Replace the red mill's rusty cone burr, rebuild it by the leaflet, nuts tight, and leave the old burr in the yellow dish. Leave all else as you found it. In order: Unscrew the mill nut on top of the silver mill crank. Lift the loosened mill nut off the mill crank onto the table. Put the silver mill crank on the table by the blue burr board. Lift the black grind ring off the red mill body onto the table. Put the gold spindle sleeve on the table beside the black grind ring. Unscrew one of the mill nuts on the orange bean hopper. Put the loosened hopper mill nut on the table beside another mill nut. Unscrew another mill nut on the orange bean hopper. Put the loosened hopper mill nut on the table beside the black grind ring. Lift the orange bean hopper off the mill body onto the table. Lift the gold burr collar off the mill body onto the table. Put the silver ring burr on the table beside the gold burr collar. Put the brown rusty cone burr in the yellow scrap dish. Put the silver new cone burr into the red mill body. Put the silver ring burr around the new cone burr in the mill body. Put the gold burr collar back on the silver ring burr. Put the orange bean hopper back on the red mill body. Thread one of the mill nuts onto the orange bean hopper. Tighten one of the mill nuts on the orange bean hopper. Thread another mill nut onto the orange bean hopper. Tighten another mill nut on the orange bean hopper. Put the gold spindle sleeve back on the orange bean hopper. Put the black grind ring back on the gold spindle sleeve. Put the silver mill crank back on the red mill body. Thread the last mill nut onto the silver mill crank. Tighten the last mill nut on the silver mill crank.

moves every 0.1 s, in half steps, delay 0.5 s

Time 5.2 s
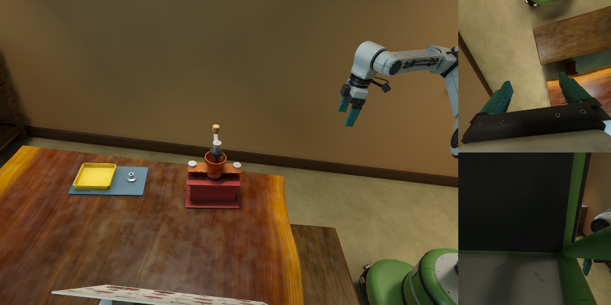C537 R620628488500600500493500400094e705573503

hold
R500496500
R500488500e500488500
R500476500e500474500
R500464500e500462500
R500454500e500458500
R500444500e501452498
R500448500e500454500
R500452500e500454500
R500456500e500456500
R501460498e500458500
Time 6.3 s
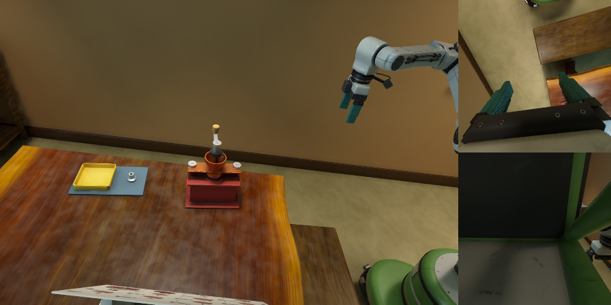C537 R620622488500600500493500400094e705566503

R501460498e500460500
R500460500e500460500
R500460500e500462500
R500462500e500462500
R500460500e500462500
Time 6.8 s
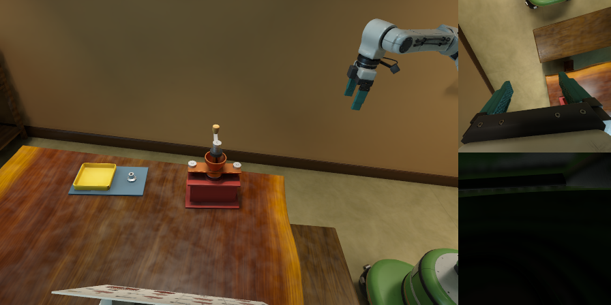C537 R620609488500600500493500400094e705554503

R500462500e500462500
R500462500e500462500
R500462500e500462500
R500464500e500464500
R500466500e502466501
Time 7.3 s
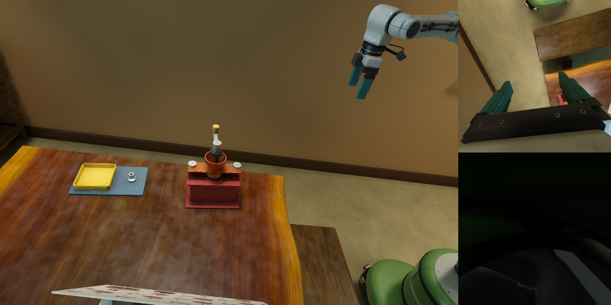C537 R620599488500600500493500400094e705543503

R500464500e502464501
R503462499e502462501
R501470498e501464503
R500484500e499478502
hold
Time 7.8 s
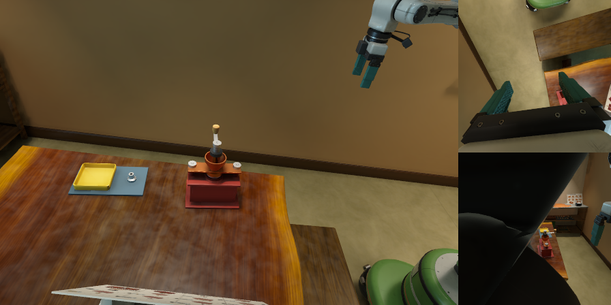C537 R620589488500600500493500400094e704534503

R500498500
hold
hold
hold
hold
